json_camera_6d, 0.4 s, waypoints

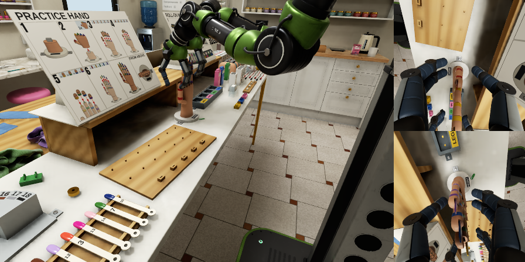R -24 -250 968, -3 88 47, 86 26 -44, 45, tips 0 -31 146, 12 31 147, -12 31 147. L -80 -177 863, -4 89 46, -92 -21 33, 45, tips 0 32 146, 12 -30 146, -12 -30 146. Base. Camera 433, 4 -89 -46
{"right": {"position": [-0.024, -0.250, 0.968], "rotation": [0.514, -0.385, 0.767, 0.857, 0.264, -0.442], "gripper": 0.045, "thumb": [0.000, -0.031, 0.146], "index": [0.012, 0.031, 0.147], "middle": [-0.012, 0.031, 0.147]}, "left": {"position": [-0.080, -0.177, 0.863], "rotation": [-0.385, 0.414, -0.825, -0.922, -0.210, 0.325], "gripper": 0.045, "thumb": [0.000, 0.032, 0.146], "index": [0.012, -0.030, 0.146], "middle": [-0.012, -0.030, 0.146]}, "base": [0.000, 0.000, 0.000]}

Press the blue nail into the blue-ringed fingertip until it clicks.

{"right": {"position": [-0.024, -0.225, 0.981], "rotation": [0.514, -0.384, 0.767, 0.857, 0.268, -0.439], "gripper": 0.045, "thumb": [0.000, -0.031, 0.146], "index": [0.012, 0.030, 0.147], "middle": [-0.012, 0.030, 0.147]}, "left": {"position": [-0.080, -0.177, 0.863], "rotation": [-0.385, 0.413, -0.825, -0.922, -0.210, 0.325], "gripper": 0.045, "thumb": [0.000, 0.032, 0.146], "index": [0.012, -0.031, 0.146], "middle": [-0.012, -0.030, 0.146]}, "base": [0.000, 0.000, 0.000]}
